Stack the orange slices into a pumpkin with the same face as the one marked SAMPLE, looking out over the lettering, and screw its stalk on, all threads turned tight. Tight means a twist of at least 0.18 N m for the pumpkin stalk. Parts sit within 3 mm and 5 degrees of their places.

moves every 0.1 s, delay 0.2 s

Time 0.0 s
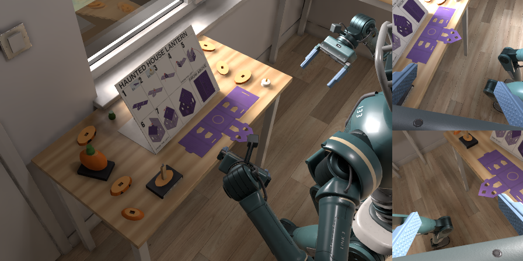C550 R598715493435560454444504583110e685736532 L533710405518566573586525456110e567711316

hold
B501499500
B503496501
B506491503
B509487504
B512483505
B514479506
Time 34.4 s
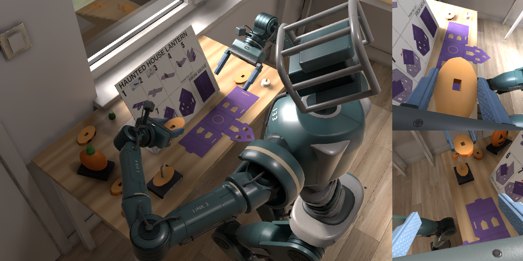C550 R526715485447560440428504569110e601736542 L482731452554551567578500438054e473699343

B500510501
B500507501
hold
hold
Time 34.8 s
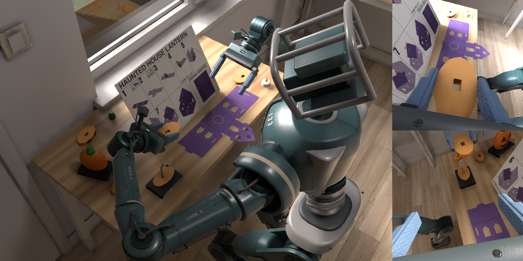C550 R523715482447560440427504569110e598736539 L479731448553551567578500438054e470699339

hold
L496500495
L493500488
L492502476
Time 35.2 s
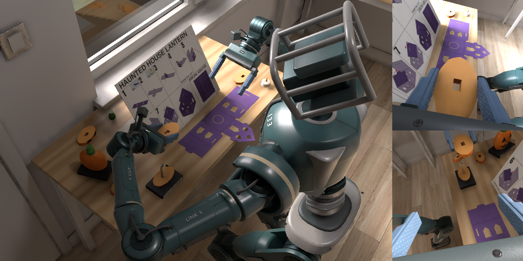C550 R523715482447560440427504569110e598736539 L479731448553551567578500438054e470699339

L495505465
L502515455501500500500
L510526449
L514535448
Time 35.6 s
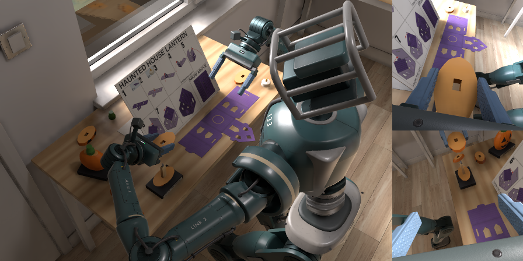C550 R523715482447560440427504569110e598736539 L477734434553551568579500438054e478702329

L513538451
L510531463500501499500
L507520476
L503509489500500500500
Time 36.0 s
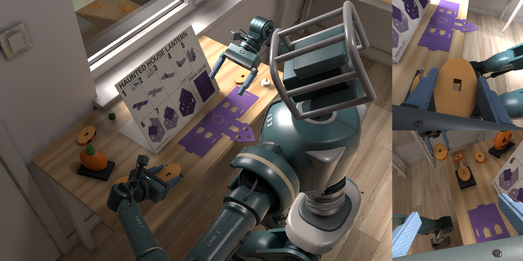C550 R523715481447560440427504569110e598736539 L482748414553550568579501438054e492703316

hold
hold
hold
L498495506
L495489513
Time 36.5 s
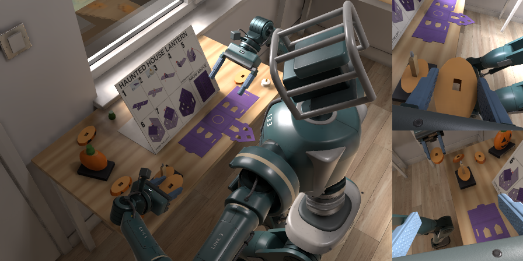C550 R523715482447560440427504569110e598736539 L482750412553550568579501438054e494703315

L489486525
L485487536
L484497542
L484509540
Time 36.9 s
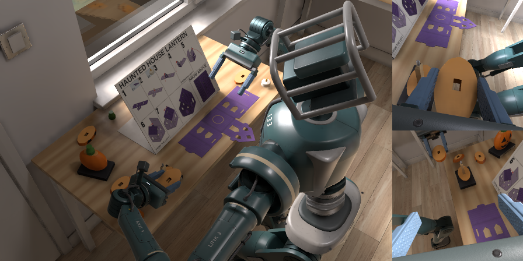C550 R523715481447560440427504569110e598736539 L479746419554550568578500438054e486703320

L488515530
L492513519e484500517
L496507508e493498508
L498502503
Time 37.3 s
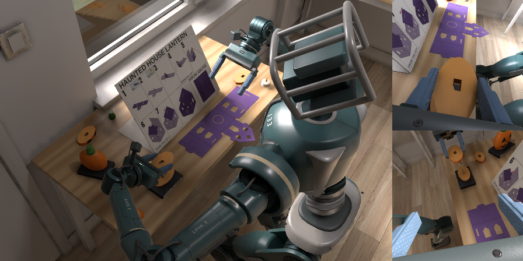C550 R523715482447560440427504569110e598736539 L474749434554550568578500438054e476704331

hold
L501500500
hold
L502502501
L504504502
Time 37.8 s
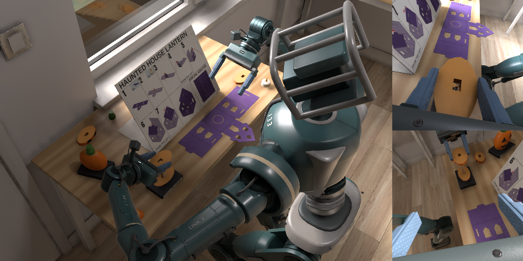C550 R523715482447560440427504569110e598736539 L473750435553550568579500438054e475704332

L505509503
L504513502
L502516501
L500518500
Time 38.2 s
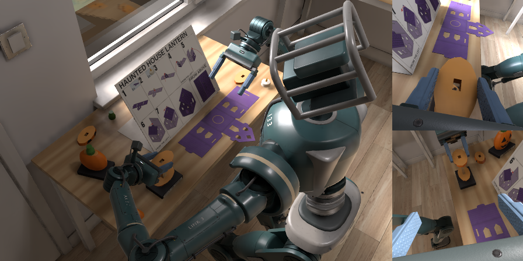C550 R523715482447560440427504569110e598736539 L475753436553550568579500438054e474704333

L500521500
L501523500
L500524500
L500525500
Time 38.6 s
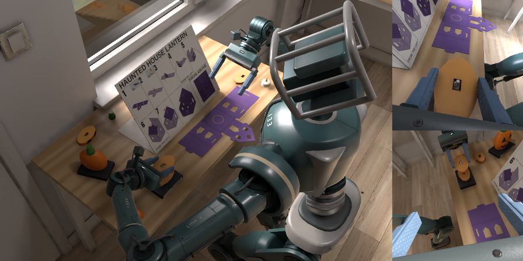C550 R523715482447560440427504569110e598736539 L475761436553550569579501438054e473706335

L500520500
L500513500
L500506500
hold
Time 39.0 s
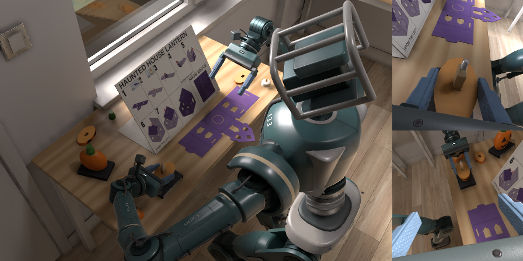C550 R523715482447560440427504569110e598736539 L475770436553550568579500438054e472709337

hold
L500501500500500500516
hold
hold
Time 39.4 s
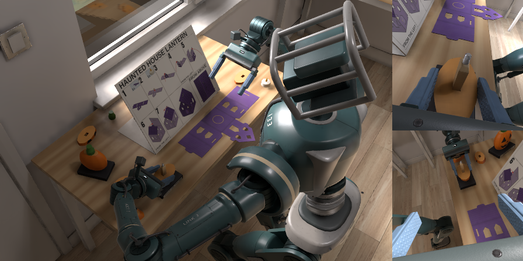C550 R523715482447560440427504569110e598736539 L475771436553550569579500438056e472709337

hold
hold
hold
R503500509500500500468 L494493495499500501500
R507500521 L486485490498500502500
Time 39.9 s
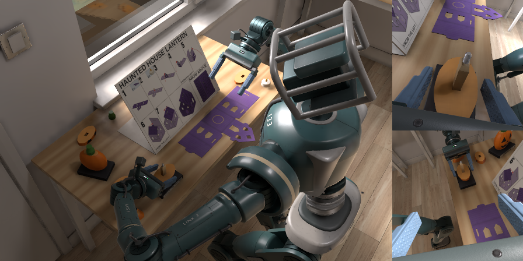C550 R523715482447560440427504569110e598736539 L475771436553550568579500438070e472709337

R513501539500499501500 L476471484496501503500
R517503552 L472460481494501503500
R520513562501499501500 L479452485495500503500
R522525564 L489449492
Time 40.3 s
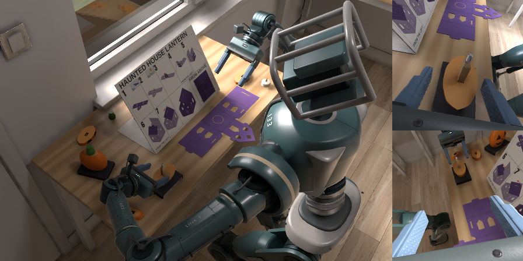C550 R528716496447560440427504568080e609736539 L466760430552555565578500438070e474705333

R522540566501498500500e538510490 L497447497
R521551566501498500500e530511488 L499447499e503489496
R521556565e523510489 L500447500
R522557565501499501500 L501447501
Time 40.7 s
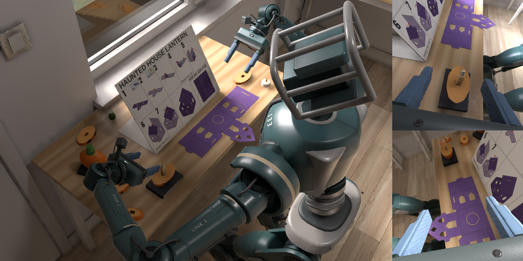C550 R537730523448560439425503566078e625739536 L463738428551557564578500438070e476701330

R522557566502499501500 L501450500
R521557565502499500500e496497503 L500454500
R520553560501499500500e489492508 L500466500
R518548556501499500500 L500478500
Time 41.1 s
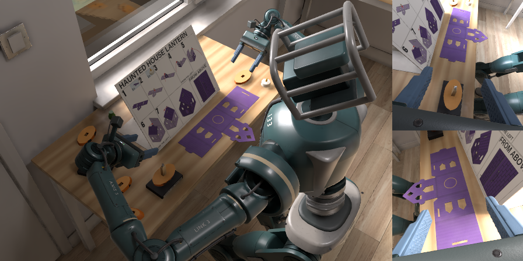C550 R547753550448559439424501565078e628740534 L464717428551557564578500438070e476698331

R514539544 L500490500
R509529530502499499500 L500496501
R505517517
hold
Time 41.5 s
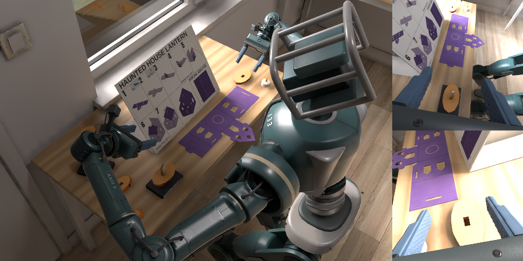C550 R553769569449559438423500564078e619738538 L463711428551557564578500438070e475697332

R499502501500500500500
R499500500
hold
hold
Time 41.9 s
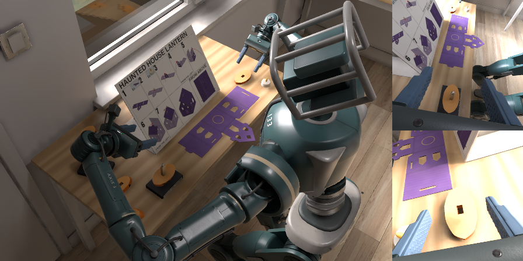C550 R554771570449560438423500564078e617737538 L464711428551557564578500438070e475697332

hold
R498505498500500500491
R496510495
R493518491
R492523489
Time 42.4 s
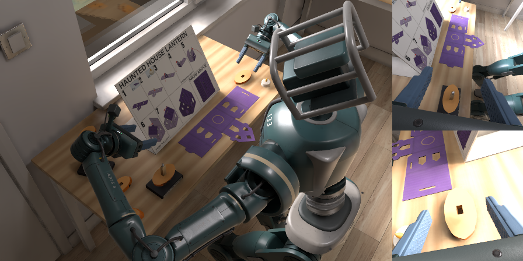C550 R553772570449560438423500564070e617738538 L464711428551557564578500438070e475697332

R493521490501500499500
R495514493
R498506497
hold
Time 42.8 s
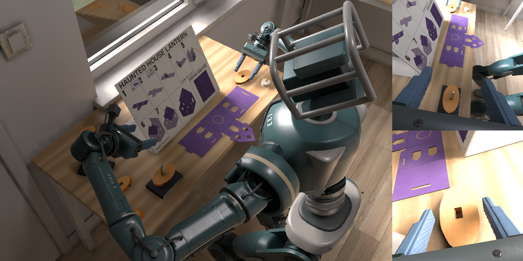C550 R550780566450561439423500563069e617742536 L464711428551557564578500438070e475697332

hold
R500500500500500500482
hold
hold
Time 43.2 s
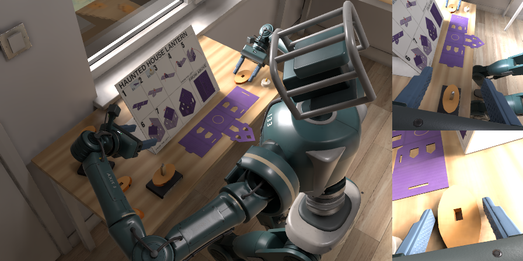C550 R550781565450561439423500563069e617742536 L464711428551557564578500438070e475697332

hold
hold
hold
R500492500500500500495
R498482498
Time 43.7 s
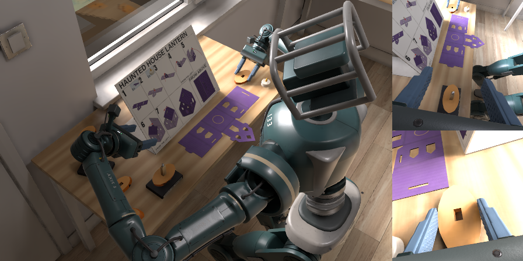C550 R550781565450561439423500563055e617742536 L464711428551557564578500438070e475697332

R493466488
R486454475
R477445460
R471444448499500501500e506502498
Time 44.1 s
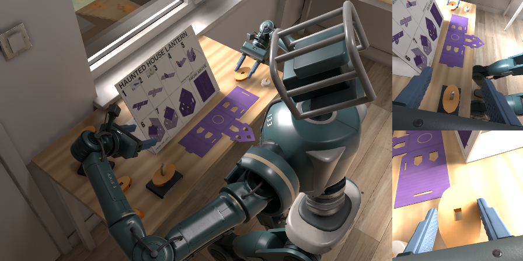C550 R548771562450561439423500563054e622740536 L464711428551557564578500438070e475697332

R468449442
R466458441
R466473441499499501500
R466487441
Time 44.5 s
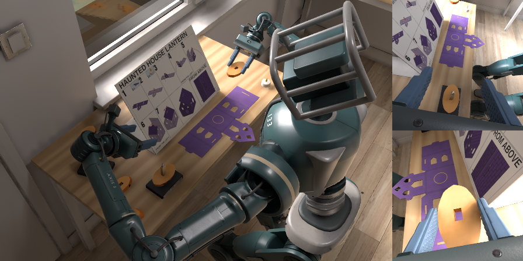C550 R536750541449561439423500564054e622741535 L464711428551557564578500438070e475697332

R466496441
R465499441
R465500441e467516491
R465500441
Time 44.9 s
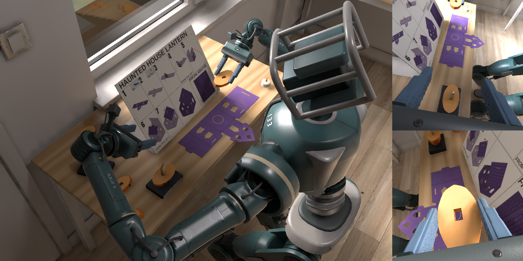C550 R522745516449560438422500563054e613746534 L464711428551557564578500438070e475697332

R465500441
R465500441
R466500441499499501500
R466500441e454509478
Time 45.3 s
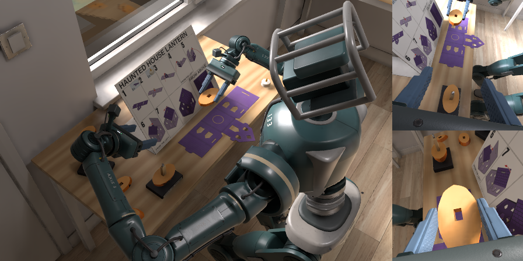C550 R507744492449560438422499563054e597751529 L464711428551557564578500438070e475697332

R466500441e453507475
R465500441e453503473
R465500441e455500471
R466501441e457499468
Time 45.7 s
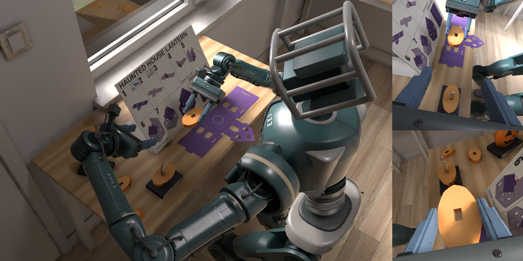C550 R493744468449559437422499562054e578753520 L464711428551557564578500438070e475697332

R467505443e461499466
R469510447e468499466
R476515460501500501500e479501472
R485517474
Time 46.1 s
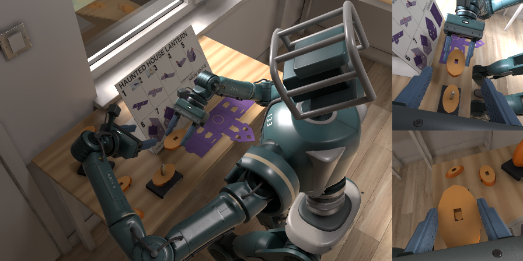C550 R479745444449559437422499562054e561753507 L464711428551557564578500438070e475697332

R493512488
R497505496
hold
hold
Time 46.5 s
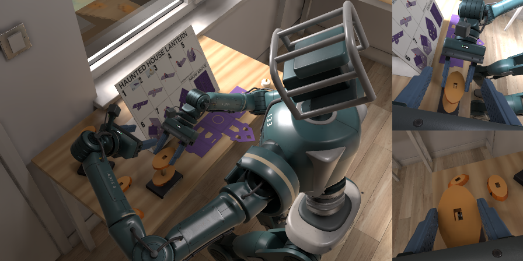C550 R473750434449559437422498562054e559754502 L464711428551557564578500438070e475697332

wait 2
R499500499
R497502497
R496505495
R497509495
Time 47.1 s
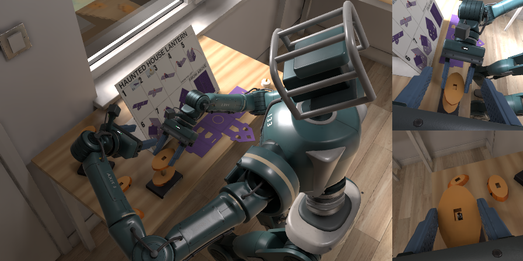C550 R473751433449559437422498562054e558754501 L464711428551557564578500438070e475697332

R499513497
R500517499
R500519500
R500519500
